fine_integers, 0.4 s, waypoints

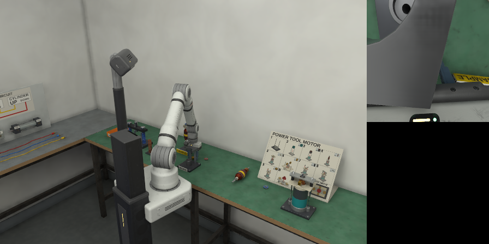R 504 280 815, 0 1 -100, -39 92 1, 43. Base. Camera -795 -1213 1899, 59 71 -38, 77 -64 -3
50443,27950,81459,-6327,30743,97,4320,0,0,0

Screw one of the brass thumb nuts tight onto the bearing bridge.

50471,27967,81489,-6191,30775,95,26,-6,0,0
